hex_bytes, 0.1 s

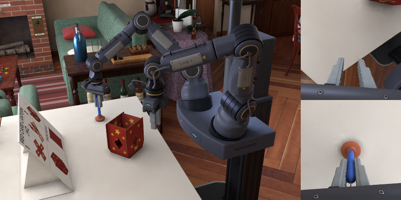R -291 804 1558, 0 100 -1, -90 0 43, 13. L 0 651 1095, 0 100 0, 44 0 90, 26. Base. Camera 893, -1 45 89, 100 3 0

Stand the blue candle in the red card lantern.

800804742800800800FEE800800800800800800C41800800800
